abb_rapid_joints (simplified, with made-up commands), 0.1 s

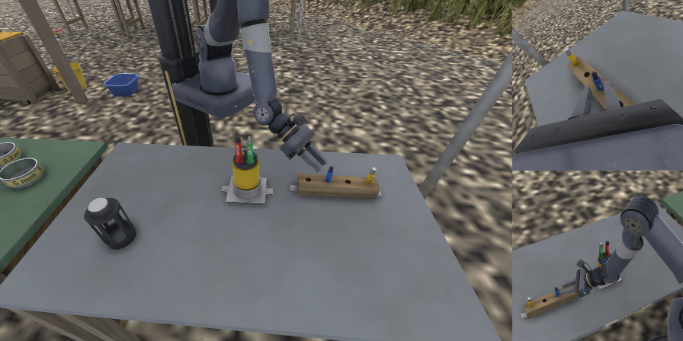R joints 24 57 102 -34 -40 13, 597 -149 95, 85 2 -53, 2 -100 0, 25. Torso joints 499. Base. Camera 767 -693 582, -44 58 -69, 80 59 -1
MoveAbsJ [23.8,56.9,102.3,-34.1,-40.0,13.3], v10, fine, tool0;
g_MoveTo 24.5;
Set_torso [499.4];
Set_base [0.0,0.0,0.0];

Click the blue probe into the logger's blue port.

MoveAbsJ [23.2,58.2,100.5,-33.7,-39.3,13.5], v80, fine, tool0;
g_MoveTo 28.5;
Set_base [-0.1,0.2,0.0];
